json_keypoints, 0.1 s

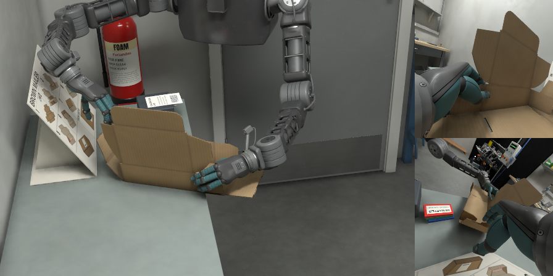R 633 -204 967, 1 7 -100, 18 98 7, 66, tips 16 6 124, 21 87 125, 4 87 125, -13 88 122. L 734 125 869, 18 -87 -46, -92 1 -38, 0, tips 19 -42 123, 21 -55 126, 6 -48 124, -13 -47 122. Base. Camera 2157 675 1897, -81 -29 -51, -31 95 -5
{"right": {"points": [631.5, -211.9, 1087.0, 625.0, -246.2, 964.4, 640.7, -161.6, 970.2], "thumb": [15.6, 5.9, 124.2], "index": [20.6, 87.2, 125.2], "middle": [3.9, 87.2, 125.3], "ring": [-12.6, 87.5, 121.9]}, "left": {"points": [712.8, 229.2, 924.8, 724.9, 125.2, 865.4, 743.4, 124.9, 873.0], "thumb": [18.8, -41.6, 123.1], "index": [20.8, -55.3, 125.9], "middle": [6.1, -48.2, 124.4], "ring": [-12.6, -47.0, 121.7]}, "base": [0.0, 0.0, 0.000]}

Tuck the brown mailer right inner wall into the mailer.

{"right": {"points": [631.3, -212.0, 1086.9, 624.8, -246.2, 964.3, 640.5, -161.6, 970.2], "thumb": [16.4, 5.7, 123.8], "index": [20.6, 86.9, 125.2], "middle": [4.0, 87.2, 125.2], "ring": [-12.6, 87.7, 122.0]}, "left": {"points": [709.2, 228.5, 918.1, 728.2, 122.8, 863.7, 745.8, 122.9, 873.2], "thumb": [18.0, -75.9, 103.3], "index": [18.8, -27.4, 110.9], "middle": [5.1, -37.8, 118.2]}, "base": [0.0, -0.1, 0.000]}
